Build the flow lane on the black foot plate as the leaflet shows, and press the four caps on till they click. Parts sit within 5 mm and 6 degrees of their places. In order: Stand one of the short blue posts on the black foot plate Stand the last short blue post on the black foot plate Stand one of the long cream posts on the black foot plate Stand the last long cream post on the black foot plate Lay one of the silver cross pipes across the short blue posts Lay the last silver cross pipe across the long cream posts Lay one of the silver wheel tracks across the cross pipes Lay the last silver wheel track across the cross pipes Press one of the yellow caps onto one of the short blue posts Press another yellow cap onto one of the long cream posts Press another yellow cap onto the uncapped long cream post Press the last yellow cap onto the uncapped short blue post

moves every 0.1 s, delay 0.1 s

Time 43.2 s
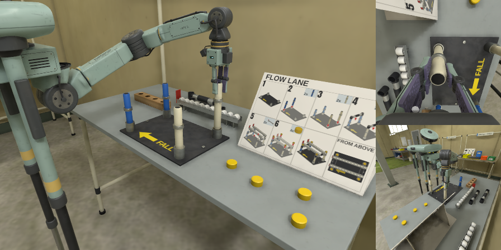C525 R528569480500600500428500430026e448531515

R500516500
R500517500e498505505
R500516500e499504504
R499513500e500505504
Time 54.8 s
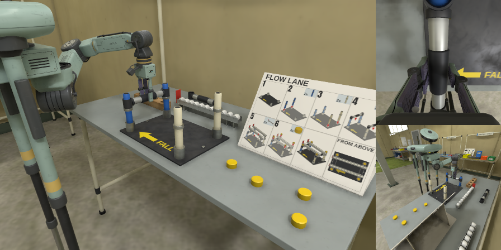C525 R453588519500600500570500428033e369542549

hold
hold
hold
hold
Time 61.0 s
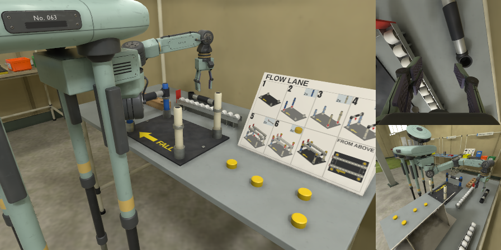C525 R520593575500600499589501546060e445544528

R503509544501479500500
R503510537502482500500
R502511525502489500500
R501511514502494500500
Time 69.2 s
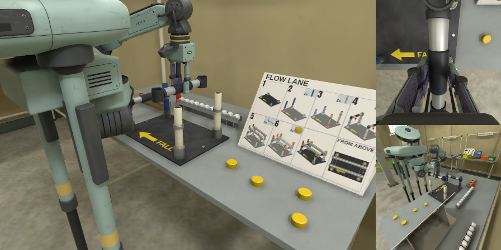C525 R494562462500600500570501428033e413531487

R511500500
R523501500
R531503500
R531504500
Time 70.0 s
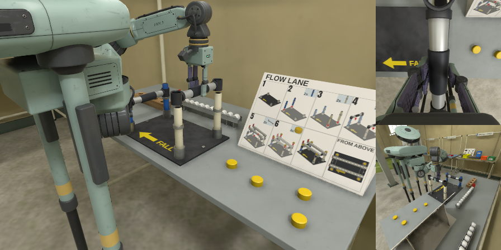C525 R509566462500600500570500429033e427529491

R500516500e497504501
R500520500e498508503
R500524500e498510504
R500525500
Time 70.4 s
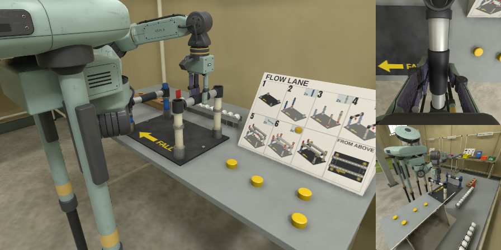C525 R509574462500600500570500429033e426532492

R499522500
R500518500
R500510500
hold
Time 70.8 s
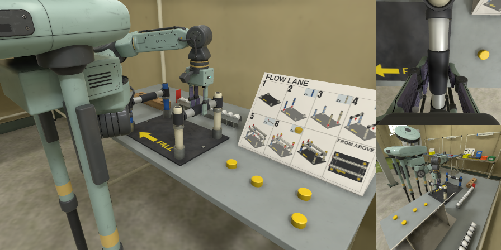C525 R509583462500600500570500429034e426535493

hold
R500501500500500500520
hold
hold
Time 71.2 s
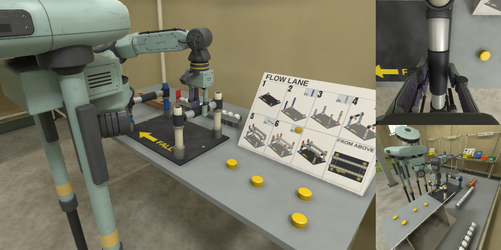C525 R509583462500600500570500429036e425535493

hold
hold
hold
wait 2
R500490500500500500506
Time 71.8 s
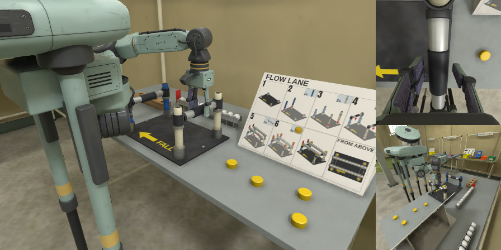C525 R509584462500600500570500429054e425535493

R502478500500501500500
R512467503500506500500e513486497
R523463507500513500500
R533465509500518500500
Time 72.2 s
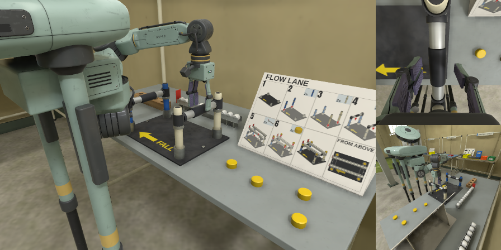C525 R511575463500600500568500426060e428532492

R539471511500520500500
R546478513501523500500
R549488513501526500500e549501498
R550501513501526500500e547506497
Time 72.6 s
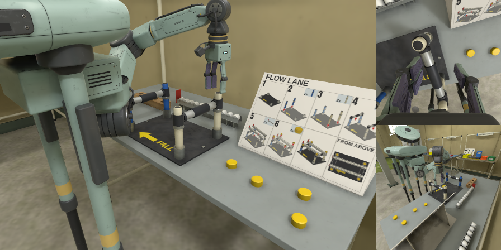C525 R530561468500600500539500408060e451530493

R547512513501525500500e543512498
R539520511501521499500e534515499
R531524509500516499500e524516500
R519523506500510499500
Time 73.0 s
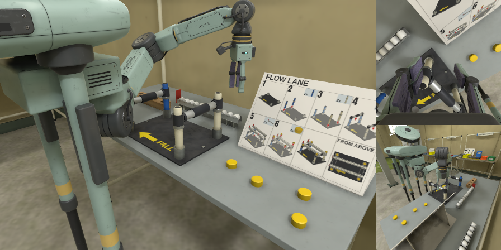C525 R547565473499600500509500400060e464534492

R508518503501504499500
R502510501
hold
R500501500
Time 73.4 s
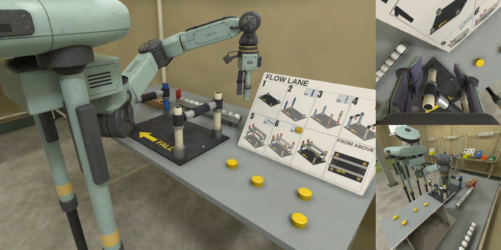C525 R552573475500600500500500400060e468538493

hold
B501501500
B508505500
B520514500
B532523500
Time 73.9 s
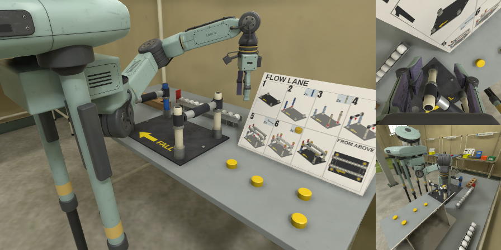C525 R552572475500600500500500400060e468538494

B541528501
B543530501
B538526500
B529520500
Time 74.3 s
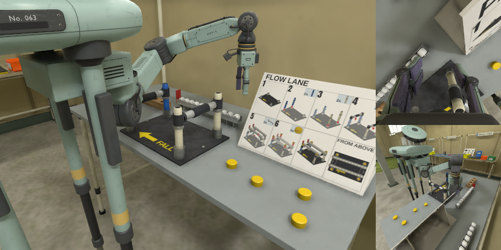C525 R555573498500600500500500400060e471538519

B515510500
hold
hold
hold
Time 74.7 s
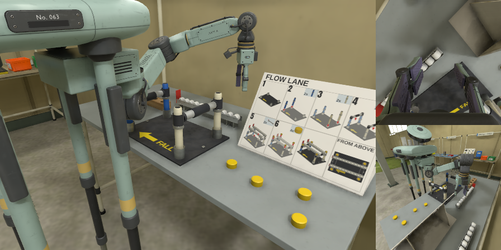C525 R557573505500600500500500400060e472538523

hold
hold
hold
R510504503500505500500
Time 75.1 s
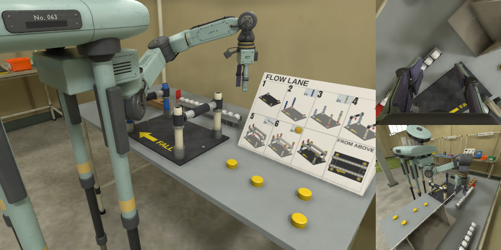C525 R557573505500600500500500400060e472538523

R521508506500511500500
R534513510500517500500
R542516512500521500500
R546518513500524500500e539509484
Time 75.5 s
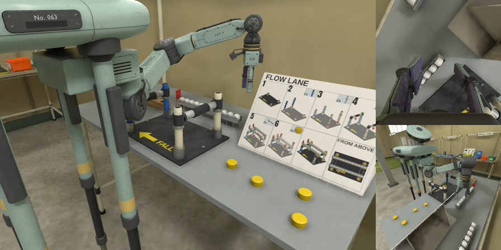C525 R565576507500600500485500401060e480541521

R548518514501524499500e540506480
R549518515501525499500
R547518514501524499500
R542518512501521499500
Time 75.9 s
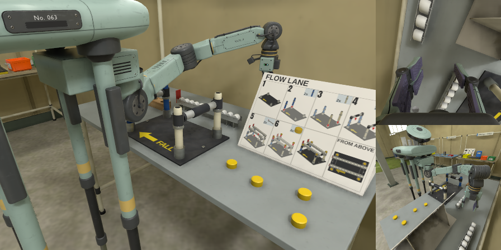C525 R585584514499600499452499413060e498546513

R535518510501518498500
R523517507501512498500
R513514504501506499500
R506508502501503499500
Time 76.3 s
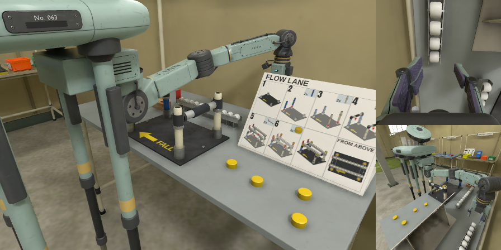C525 R599591518499600499431499428060e513550502

R502503501501501499500
hold
hold
R501509499
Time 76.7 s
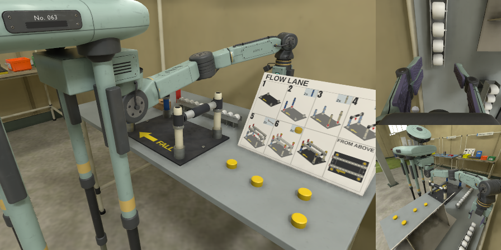C525 R601593519500600500429500430060e514551501

R501518499
R501525500e497510506
R501528501e497511506
R501528500
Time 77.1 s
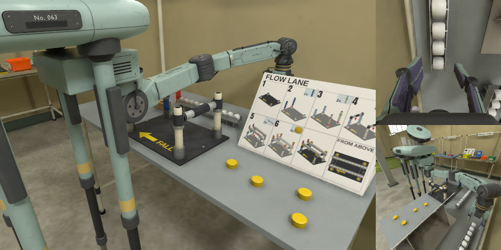C525 R601601519500600500429500430060e513555503

R500527500
R500522500
R500515500
R500508500
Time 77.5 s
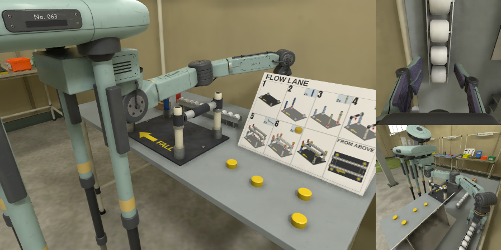C525 R601612519500600500429500430060e512560505

hold
hold
hold
R500500500500500500460
R500500500500500500460
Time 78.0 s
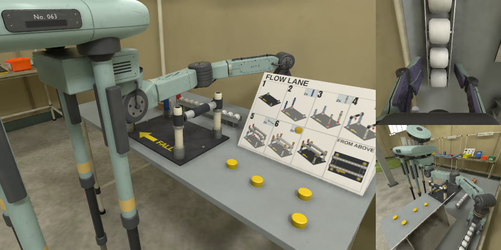C525 R601613519500600500429500430060e512561505

R500500500500500500460
R500500500500500500460
R500500500500500500460
R500500500500500500463
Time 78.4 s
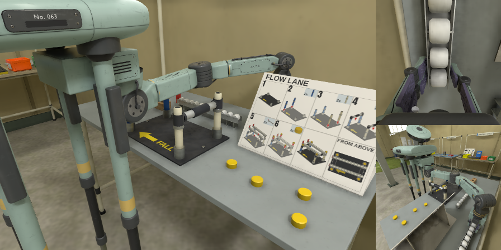C525 R601613519500600500429500430037e512561505

hold
hold
R496499504
R490499511
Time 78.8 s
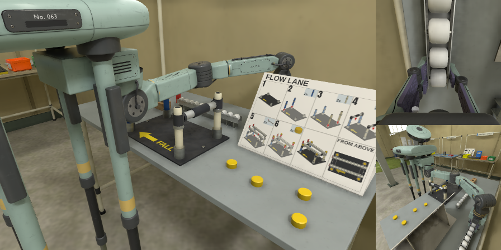C525 R601613519500600500429500430034e512561505

R482498520
R476498525e477497520
R473499528e475496521
R472499530
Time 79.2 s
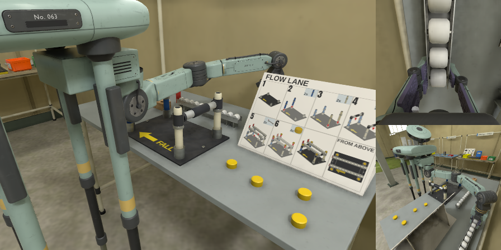C525 R593613527500600500429500430034e502560513

R473499529
R473499529500500500500
R473500528
R474500527e479499513
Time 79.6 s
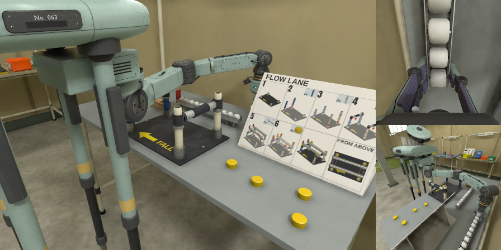C525 R581613540500600500429500430034e491561520

R478500524e482499510
R484501517e487498506
R490502510500500500526
hold
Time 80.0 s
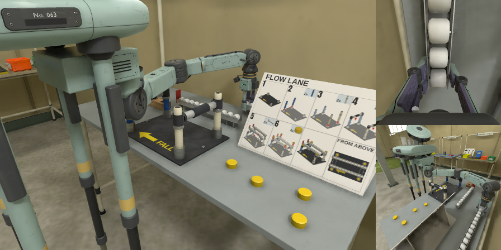C525 R572613548501600500429500430034e485561523

hold
hold
hold
hold
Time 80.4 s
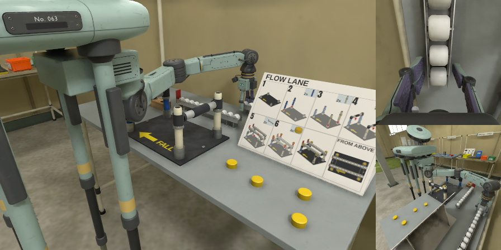C525 R571613549500600500429500430060e485561523

hold
hold
R507499492
R516500483
R523500476
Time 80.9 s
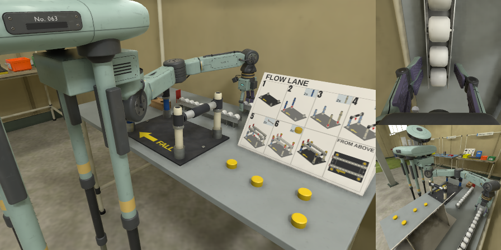C525 R573613547500600500429500430060e488561522

R527500472
R528500470
R528500468e526496484
R528500469500501500500
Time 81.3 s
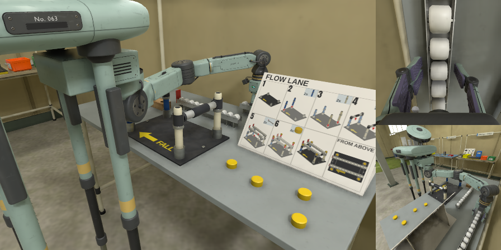C525 R585613535500600500429500430060e498561516

R528500469
R527501471
R526500472
R520500478
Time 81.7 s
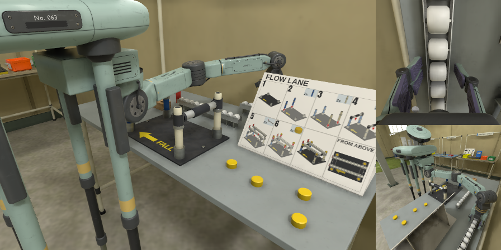C525 R597613522500600500428500430060e510561507

R513500486
R506500494
R502500498
hold
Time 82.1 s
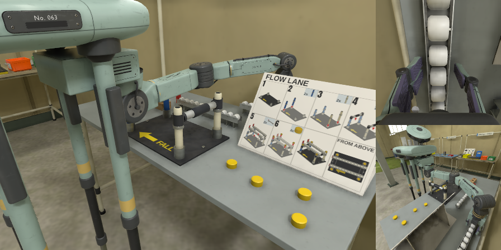C525 R602613517500600500428500430060e513561504

hold
R500500500500500500460
R500500500500500500460
R500500500500500500460
R500500500500500500460
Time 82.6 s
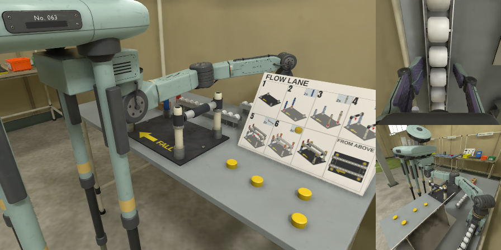C525 R602613517500600500428500430049e513561504

R500500500500500500460
R500500500500500500460
hold
hold
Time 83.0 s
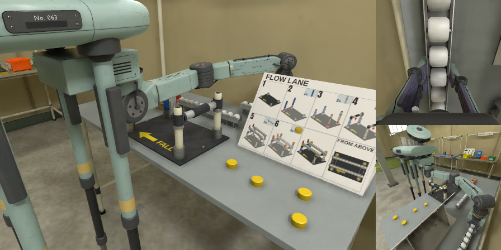C525 R602613517500600500428500430033e513561504

hold
hold
R500493500
R500481500e501486497
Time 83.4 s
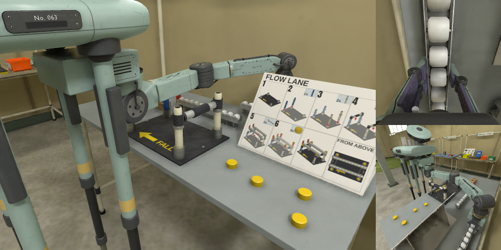C525 R602613517500600500428500430033e513561504

R495465500500496500500
R488451499500490500500
R479446498500484500500
R472448496500478500500
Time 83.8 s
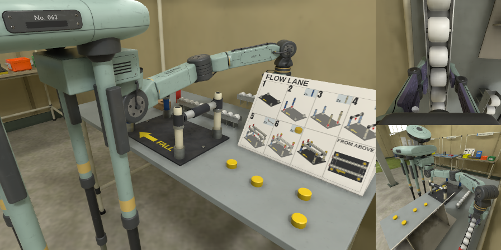C525 R598595516500600501438500421033e509551506

R466452496500473501500e472475517
R463456496499471501500e471475516
R460457495499469501500e470476515
R458458495499467501500e468479514
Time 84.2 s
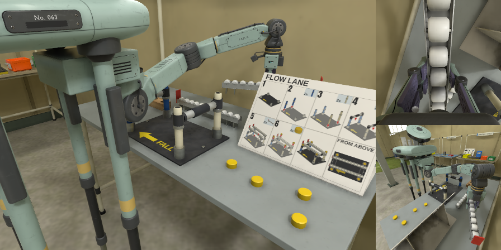C525 R582575514500600501478501402033e496541513

R457461495499466502500e468479511
R455462495499464502500e465477509
R454464495499464502500e463479508
R452467495499462501500e459479507
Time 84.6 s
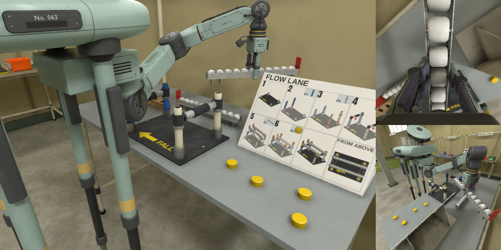C525 R563559512498600500531501405033e480532517

R451472494499461501500e456480506
R451477494498460501500e454481504
R449482494498459501500e450482501
R450488494498461501500e449484498
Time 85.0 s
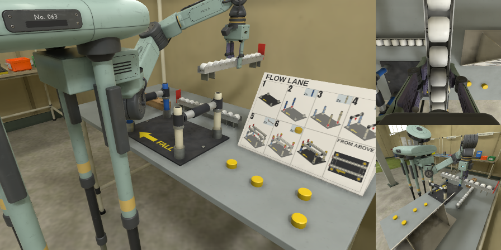C525 R542550509499600498579500439033e460523519

R450494494498460501500e446486496
R450499494498460501500e447495497
R450504494498460501500e449505499
R450508495498460501500e446504494
